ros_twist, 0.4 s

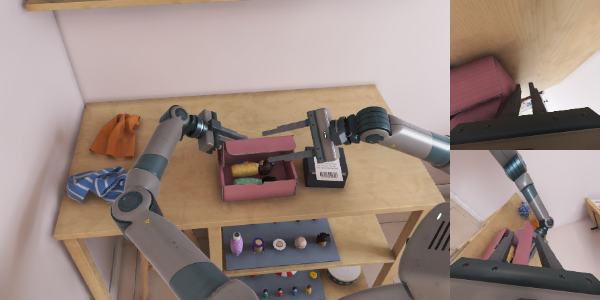R 588 143 1034, 28 85 -45, 71 13 69, 58. L 782 185 862, 13 -81 -57, 97 -1 24, 22. Base. Camera -143 328 1768, 70 -6 -71, -10 -99 -1

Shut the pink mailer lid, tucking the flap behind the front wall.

right_twist: {linear: {x: 0.086, y: 0.108, z: 0.005}, angular: {x: -0.50, y: 1.17, z: -0.46}}
right_gripper: {position: 0.058}
left_twist: {linear: {x: 0.000, y: 0.001, z: 0.000}, angular: {x: 0.00, y: 0.00, z: 0.00}}
left_gripper: {position: 0.022}
cmd_vel: {linear: {x: 0.000, y: 0.000}, angular: {z: 0.000}}
